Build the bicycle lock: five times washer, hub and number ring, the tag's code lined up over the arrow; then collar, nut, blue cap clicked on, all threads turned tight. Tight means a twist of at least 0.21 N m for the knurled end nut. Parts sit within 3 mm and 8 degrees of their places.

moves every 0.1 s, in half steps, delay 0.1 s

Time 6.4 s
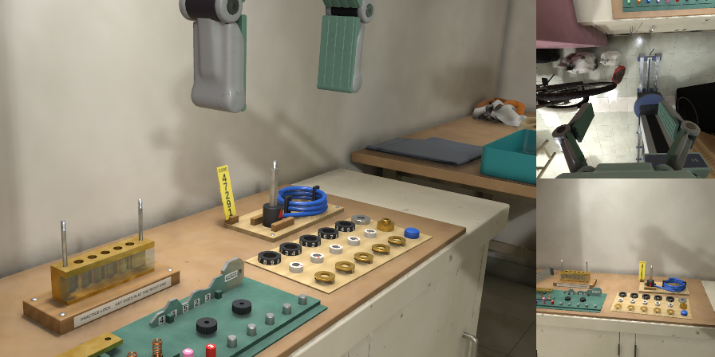C516 R503516334500600500560500580096e526467330

hold
B503500500
B512500500
B524500500
B536500500
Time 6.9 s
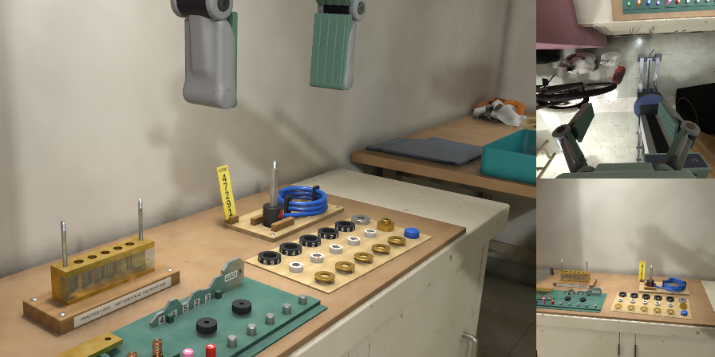C516 R500516337500600500560500580096e523467333

B546500500
B554500499
B560500499
B564500500
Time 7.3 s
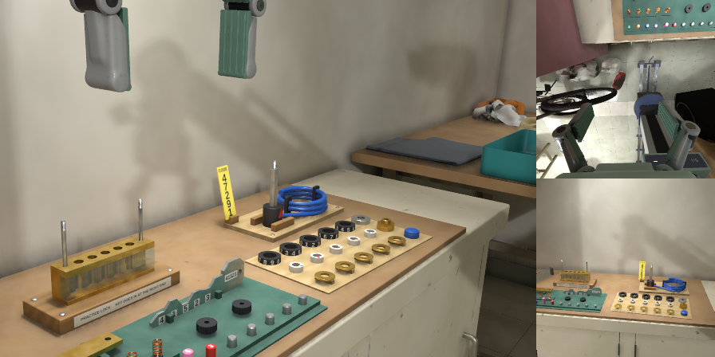C516 R482516351500600500560500580096e505467347

B566500500
B565500499
B562500499
B557500500
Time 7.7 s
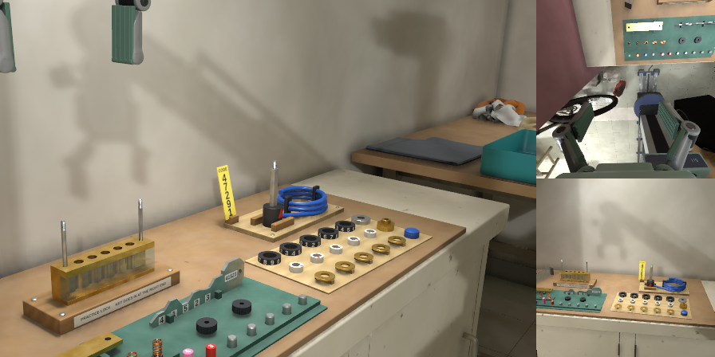C516 R462516366500600500561500580096e488467360

B551500500
B542500500
B532500500
B520500500
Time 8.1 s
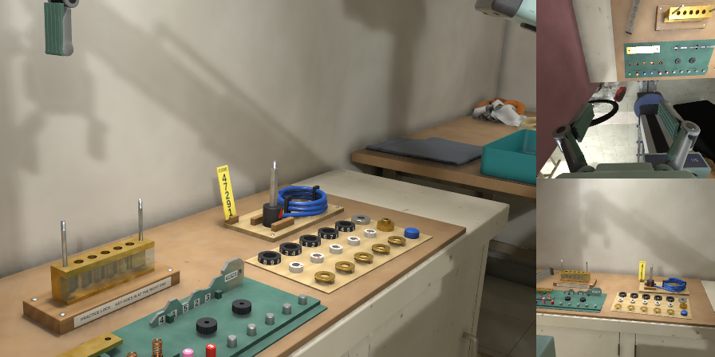C516 R444516380500600500561500580096e467467375

B509500500
hold
hold
hold
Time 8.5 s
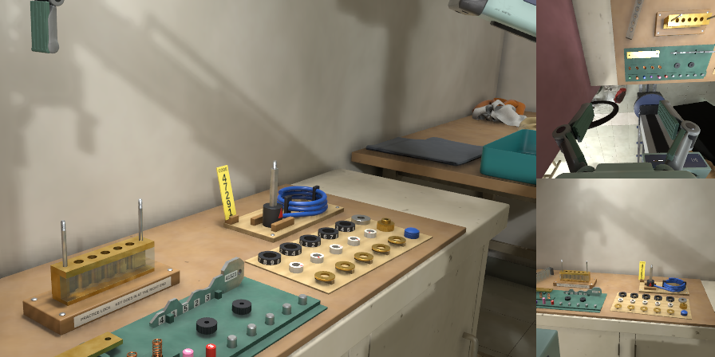C516 R443516381500600500561500580096e466467377

hold
R511508513500500500460
R523518528500500500460
R544534550500500500460
R559546565500500500460
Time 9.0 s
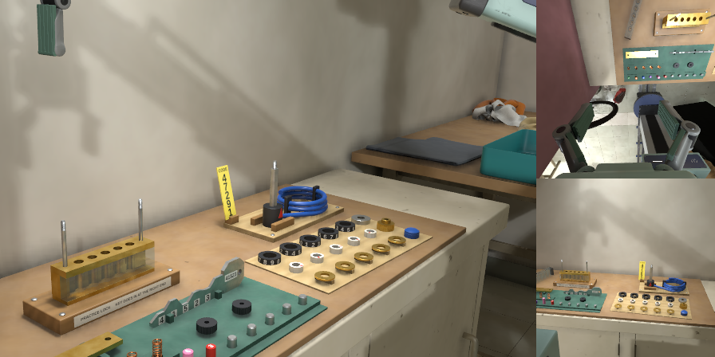C516 R445518384500600500561500580088e469470380

R570556578500500500462
R575560585
R578560588
R578560588
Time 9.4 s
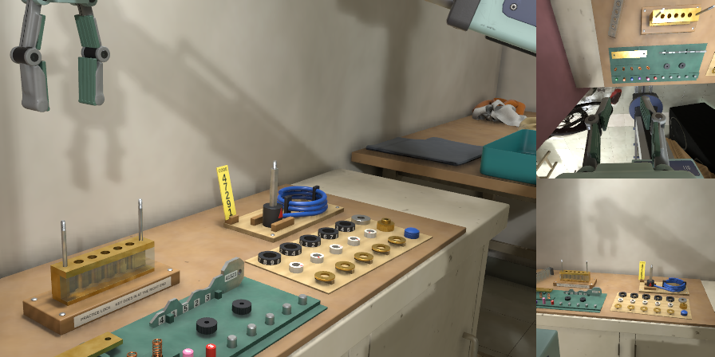C516 R455526396500600500561500580040e478477389

R578560588500502500500
R575560587
R577560586502502499500
R577560586502502499500
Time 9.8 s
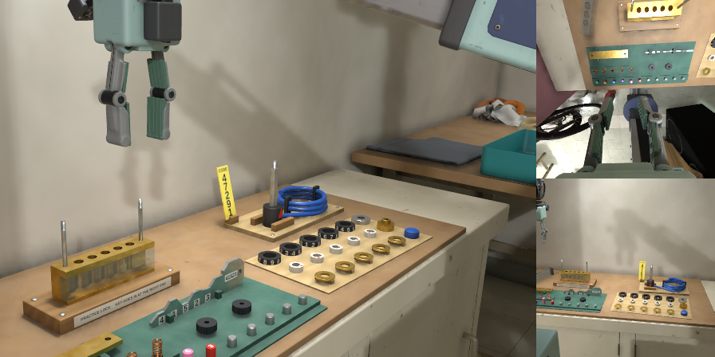C516 R469537412500600499561501579040e492486402

R578560588
R578560588500502500500
R575560587502502499500
R577560586502504499500
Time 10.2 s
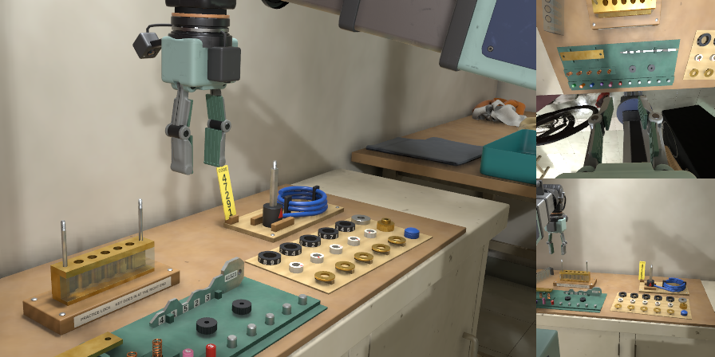C516 R485550429500600499562501578040e507498418

R575560587
R577562586
R575564585500502500500
R575564585
